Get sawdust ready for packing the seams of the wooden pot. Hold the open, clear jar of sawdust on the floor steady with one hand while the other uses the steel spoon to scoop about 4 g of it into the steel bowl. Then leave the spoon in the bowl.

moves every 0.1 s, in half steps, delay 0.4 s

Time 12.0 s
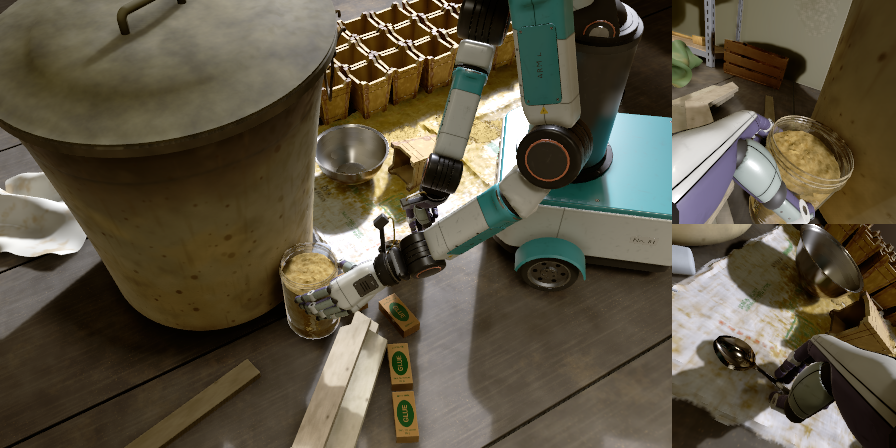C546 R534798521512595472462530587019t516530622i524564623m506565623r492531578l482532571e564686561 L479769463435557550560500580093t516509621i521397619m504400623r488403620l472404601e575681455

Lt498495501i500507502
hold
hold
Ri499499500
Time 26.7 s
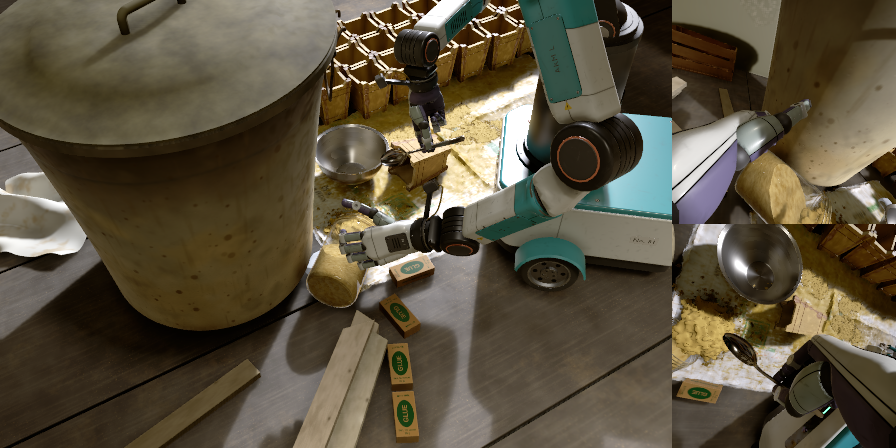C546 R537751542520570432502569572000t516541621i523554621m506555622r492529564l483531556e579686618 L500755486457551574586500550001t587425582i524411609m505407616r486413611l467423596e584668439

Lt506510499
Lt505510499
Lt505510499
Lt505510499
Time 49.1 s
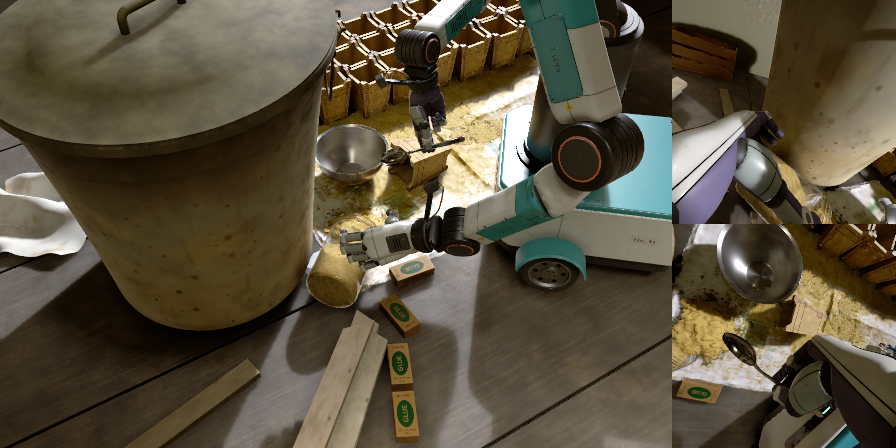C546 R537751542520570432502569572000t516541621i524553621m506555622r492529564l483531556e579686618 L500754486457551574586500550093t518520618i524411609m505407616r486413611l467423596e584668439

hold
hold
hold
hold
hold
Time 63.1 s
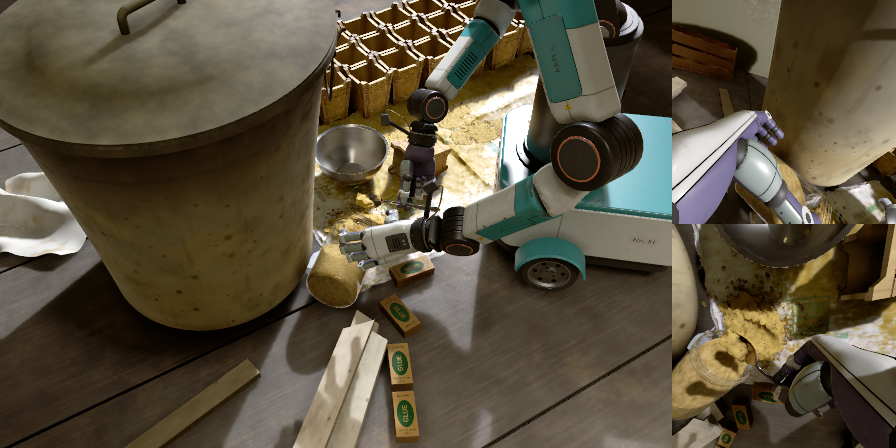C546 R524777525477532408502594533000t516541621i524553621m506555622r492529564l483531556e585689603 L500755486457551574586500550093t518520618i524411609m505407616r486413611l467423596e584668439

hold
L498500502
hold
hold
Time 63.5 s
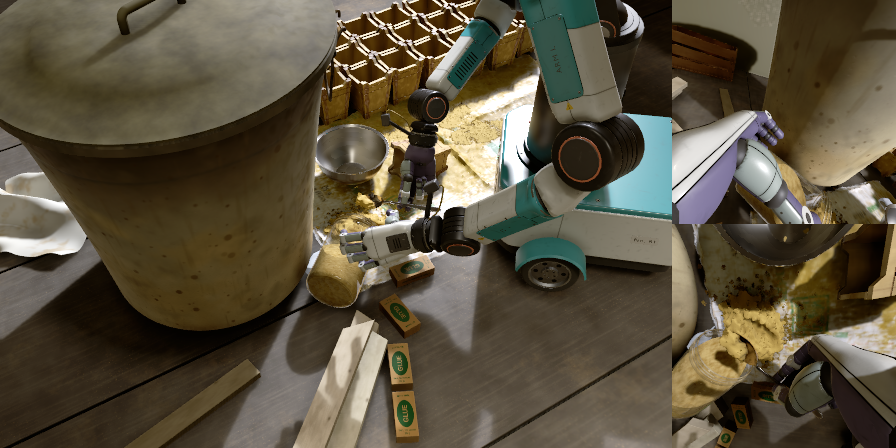C546 R524777525478532408502594533000t516541621i524553621m506555622r492529564l483531556e585689603 L500755486457551574586500550093t518520618i524411609m505407616r486413611l467423596e584668439

hold
hold
hold
hold
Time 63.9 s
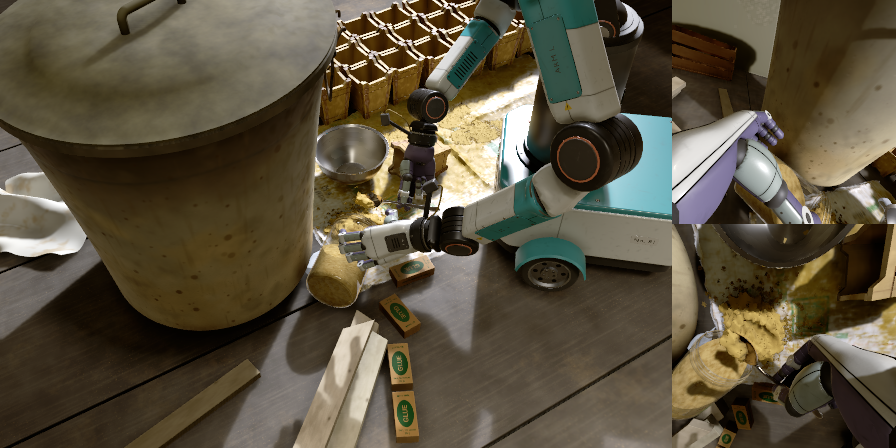C546 R524777525477532408502594533000t516541621i524553621m506555622r492529564l483531556e585689603 L500755486457551574587500550093t518520618i524411609m505407616r486413611l467423596e584668439

hold
hold
hold
hold
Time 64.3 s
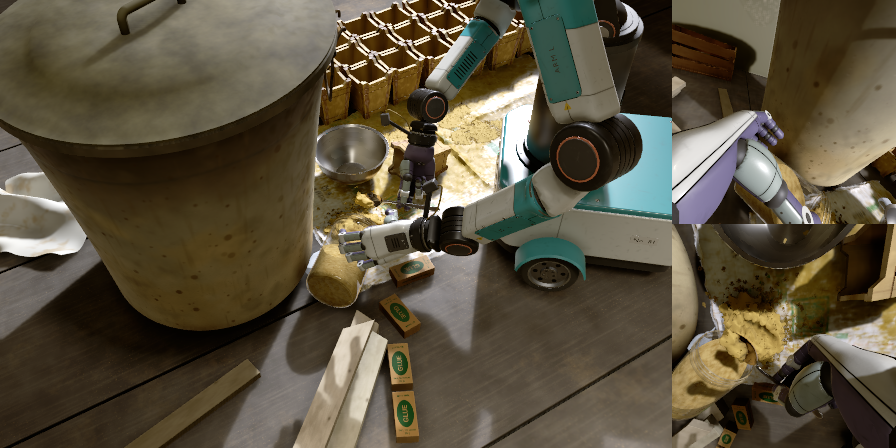C546 R524777525477532408502594533000t516541621i524553621m506555622r492529564l483531556e585689603 L500755486457551574587500550093t518520618i524411609m505407616r486413611l467423596e584668439

hold
hold
hold
hold
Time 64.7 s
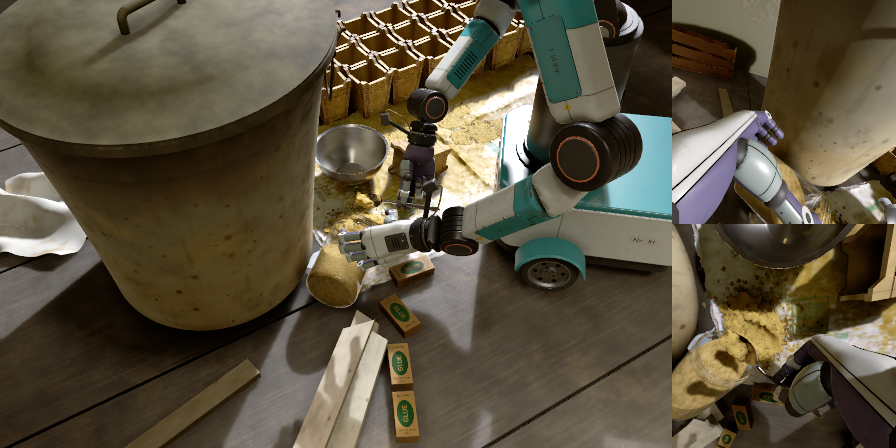C546 R524777525477532408502594533000t516541621i524553621m506555622r492529564l483531556e585689603 L500755486457551574587500550093t518520618i524411609m505407616r486413611l467423596e584668439

hold
hold
hold
hold
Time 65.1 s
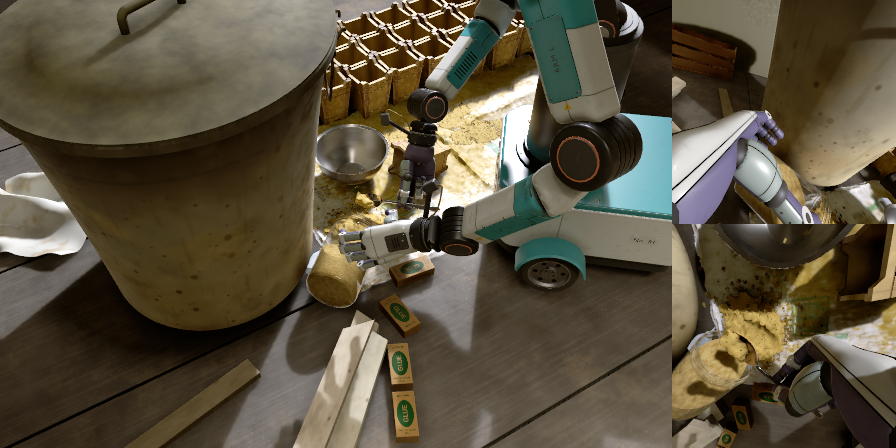C546 R524777525477532408502594533000t516541621i524553621m506555622r492529564l483531556e585689603 L500755486457551574587500550093t518520618i524411609m505407616r486413611l467423596e584668439

hold
hold
hold
Ll499500500
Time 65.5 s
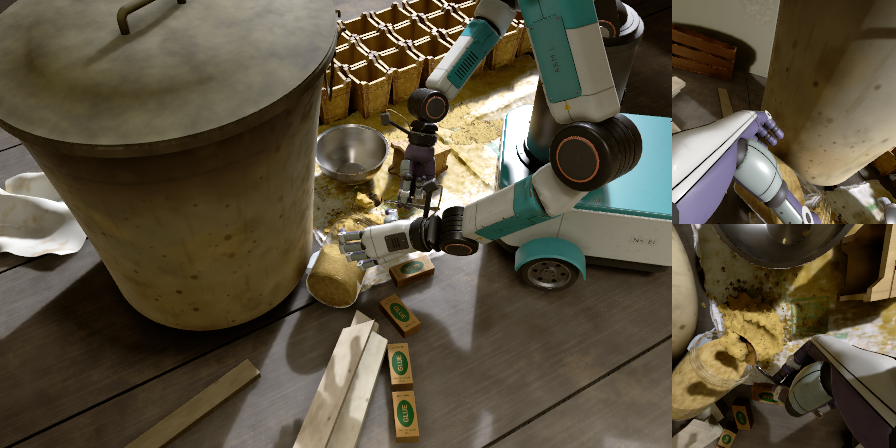C546 R524777525477532408502594533000t516541621i524553621m506555622r492529564l483531556e586689603 L500755487457551575587500550093t518520618i524411609m505407616r486413611l467423596e584668439

Lt500502500i500495501m500498500
Lt499508498i499485500m500489499r500493501l499498501
Lt499513493i498471496m500479496r500479500l500486501
Lt502513490i498469493m500469490r501467495l502469496
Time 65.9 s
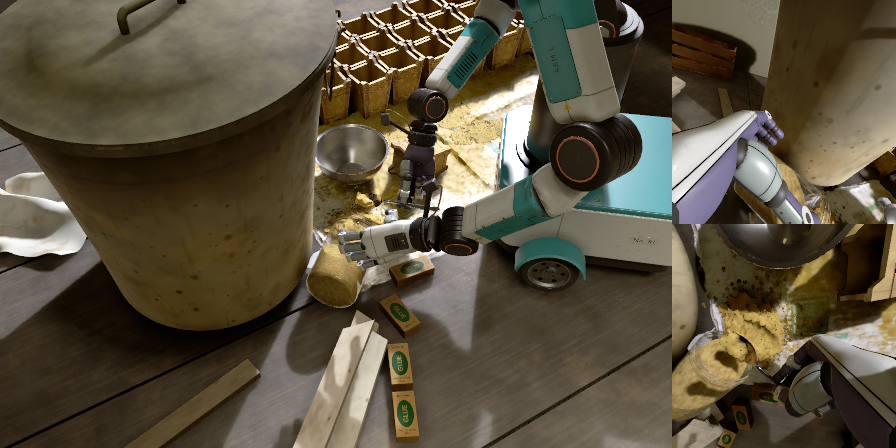C546 R524777525477532408502594533000t516541621i524553621m506555622r492529564l483531556e585689603 L500755486457551575587500550093t518520618i524411609m505407616r486413611l467423596e584668439

Lt501509491i498477491r501466490l503462487
Lt496504493i499487492m500486493r501479492l502469481
Lt496502496i500493495m500491495r500488492l502486487
Lr500494496l500493491
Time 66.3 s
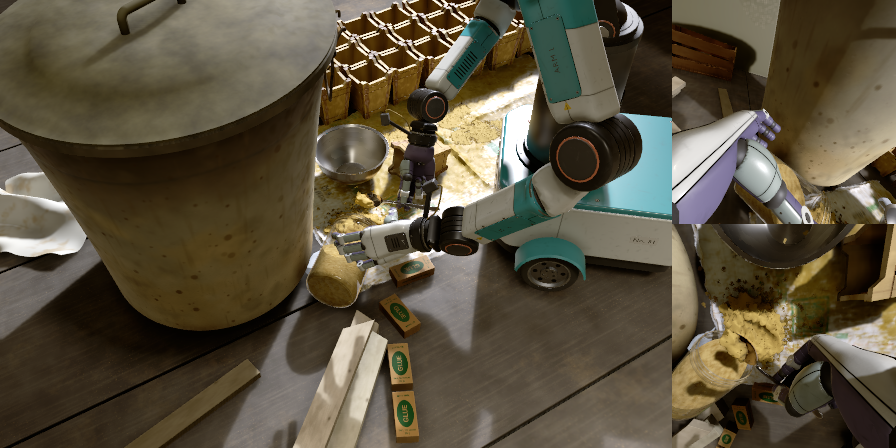C546 R524777525477532408502594533000t516541621i524553621m506555622r492529564l483531556e585689603 L500755486457551574587500550093t518531614i522389608m504391614r486399612l466414597e584668439

Li500499499
Lr500499499
hold
hold
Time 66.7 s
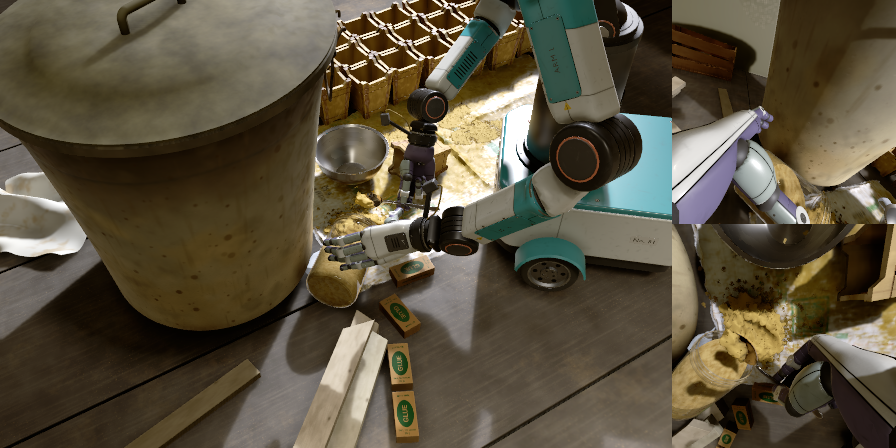C546 R524777525477532408502594533000t516541621i524553621m506555622r492529564l483531556e585689603 L500755486457551574587500550093t515537605i521370599m504370604r487370601l469379580e584668439

hold
hold
R502498498 L502498498
hold
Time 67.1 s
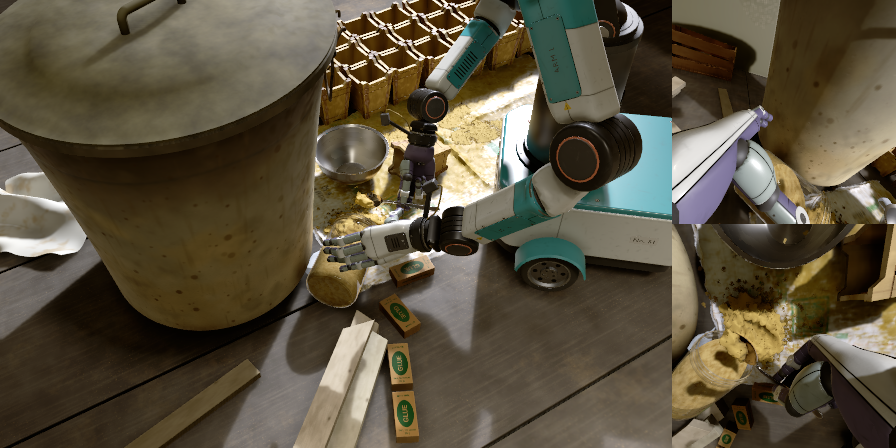C546 R524777525477532408502594533000t516541621i524553621m506555622r492529564l483531556e585689603 L500755486457551574587500550093t515537605i521370599m504368603r487368599l468376576e584668439

L500498500
hold
L498500502
Le489498493
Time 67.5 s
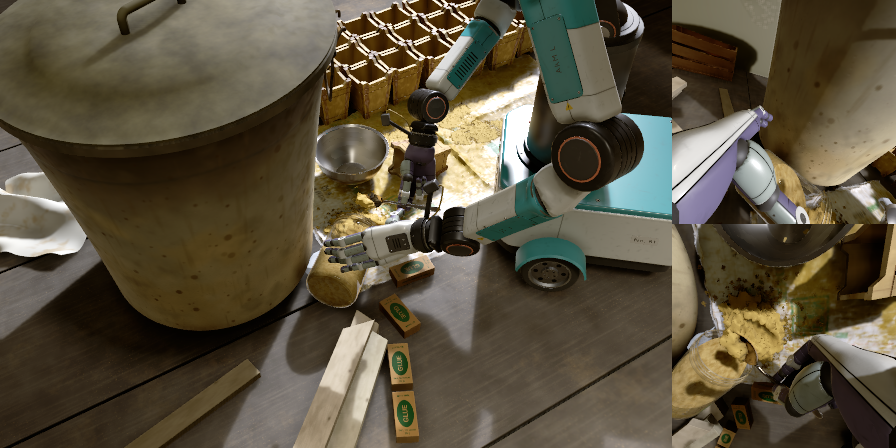C546 R524777525478532408502594533000t516541621i524553621m506555622r492529564l483531556e585689603 L500755486457551574586500550093t515537605i521370599m504368603r487368599l468376576e584668439

Le477494482
Le468490476
L502498500e464490476
Le460490477
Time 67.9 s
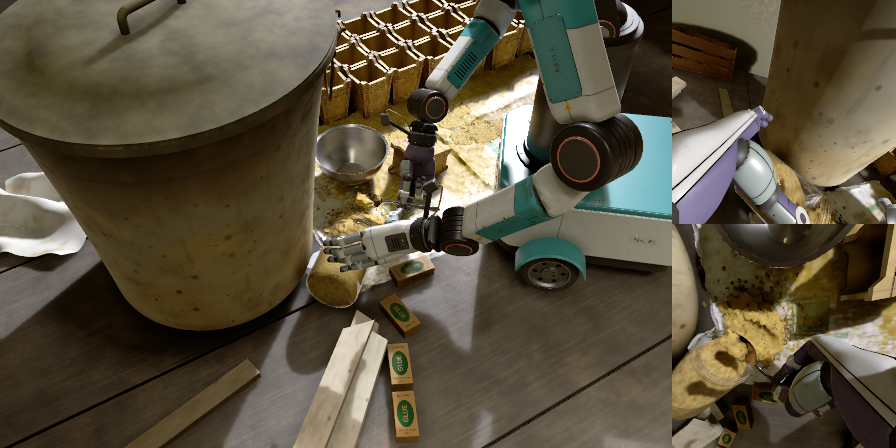C546 R524777525477532408502594533000t516541621i524553621m506555622r492529564l483531556e585689603 L500755486457551574587500550093t515537605i521370599m504368603r487368599l468376576e584668439

Le456490477
Le456490479
R503494508498500500500 L500500502496502502500t500498501i500503503m500505503r500503503l501502504e467494488
R508484522496500502500 L498502504490502505500t500494504i500506506m500508507r500506506l502505507e488500499
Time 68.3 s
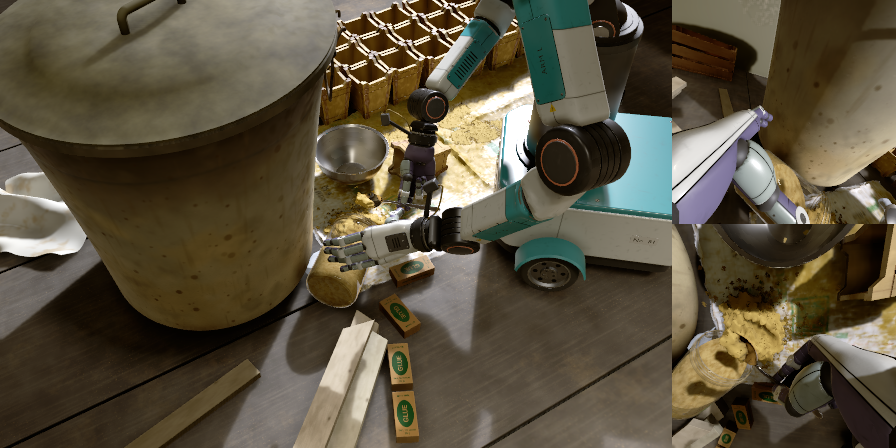C546 R524777525477532408502594533000t516541621i524553621m506555622r492529564l483531556e585689603 L500755486457551574586500550093t515537605i521370599m504368603r487368599l468376576e578666434

R513474535494500504500 L501504508482502505500t500491507i500509509m500511509r500509508l503507509
R515468545494500504500 L501508514474504508500t500490508i500510508m500505504r500508507l502504505
R518464549492500505500e521480563 L501508518471506510500t500496504i500505504m500505504l501504505
R518464549492502503500e517476565 L499510516469506510500t500498503i500504503r500504503l501503503
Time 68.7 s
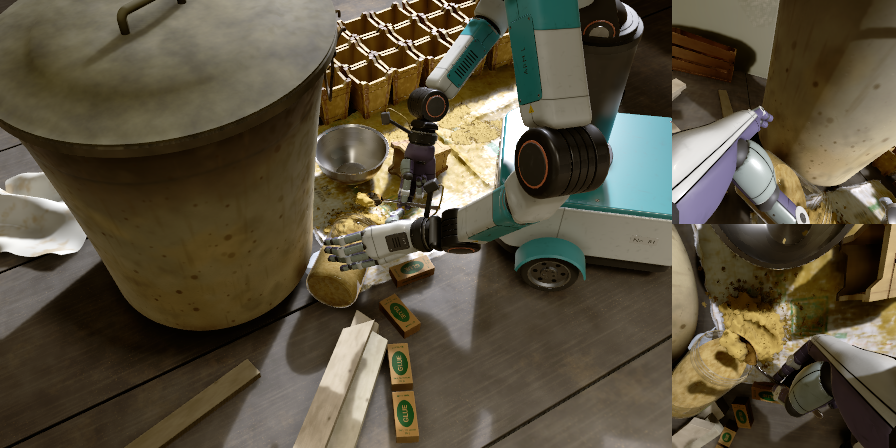C546 R524776526477531408502595532000t516541621i524553621m506555622r492529564l483531556e586689603 L500755486457552573587502550093t515536606i521371600m504370605r487369601l468377578e569664430

R518464549492502505500 L501510516467506510500t500497502i500501500m499500500
R517464547490500505500 L503510516467506510500t500496502i500503501m500500499
R518464549490500505500 L501510516465506509500t499500500i500500501m500501501
R516464549492502505500 L501510518464506507500t500500501i500499500m500501501
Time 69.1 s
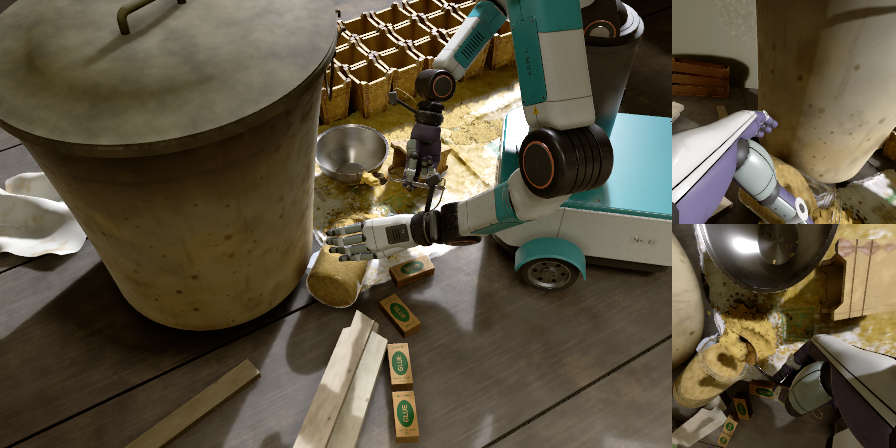C546 R528769536476527407499596528000t516541621i524553621m506555622r492529564l483531556e591686615 L500757489456563564588517545093t515527613i521381609m504379613r487378609l471384586e572667433

R518464549492502505500 L501510520466506506500t500498501i500501500m500502501
R518464549492500505500 L501512518466506504500t500502499i501500500m500501501
R517468543494500502500 L501510518464506505500t500501499i500501500m500501500e510514523
R512476531494500502500 L501510520464508503500t500497501i500502501m500501500e510514523
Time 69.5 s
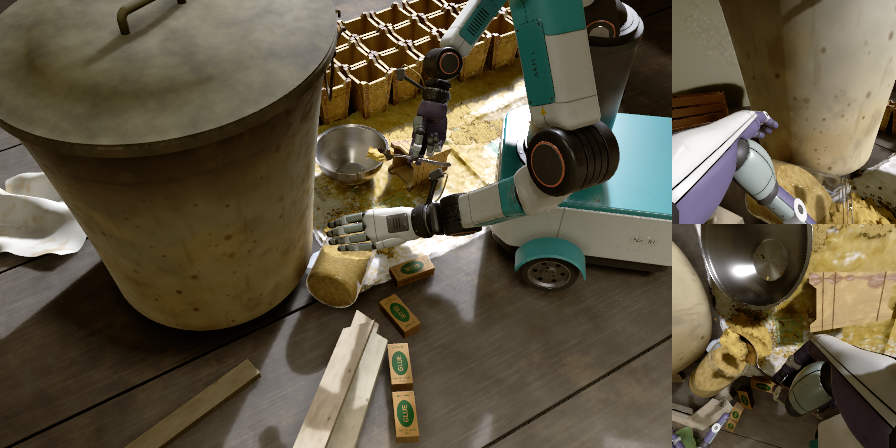C546 R532761547474520405496597522000t516541621i524553621m506555622r492529564l483531556e594679628 L500760492453575547588534534093t515525615i521383610m504380613r487380610l471385588e576670439

R507486520 L499510518466508502500t500499500i500499500m500499500
R503494510 L501512518466508502500i500499500
L501512518464506501500t500502499m500499500
L501510518464506499500
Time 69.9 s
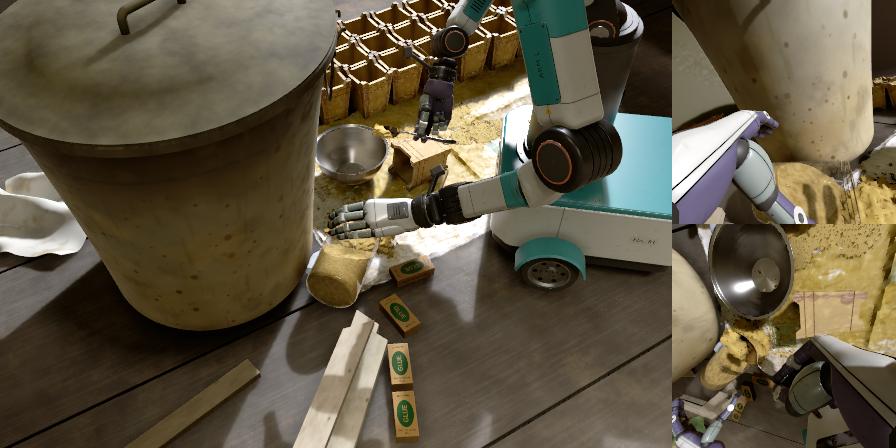C546 R535754556473515405494598517000t516541621i524553621m506555622r492529564l483531556e596671640 L501763496452583529588544519093t515525615i521383610m504381614r487380610l471385588e579674444

L501510518466508498500
L501512518466510498500
L501512518466510496500
L501512518466510494500
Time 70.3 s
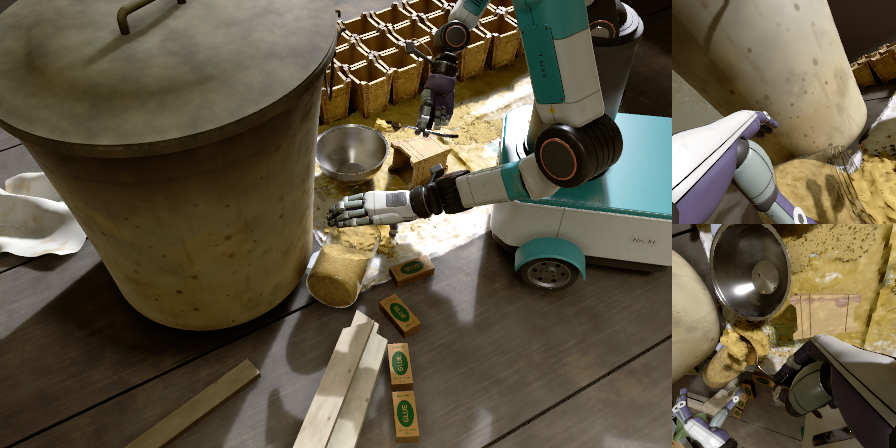C546 R536753558473514405494598516000t516541621i524553621m506555622r492529564l483531556e596669643 L501766499453588508588547502093t515524615i521383610m504380614r487380610l471385588e582677451

L501510516468510494500
L501508514470508496500e498510524
L503508512476506496500
L501506510484506497500
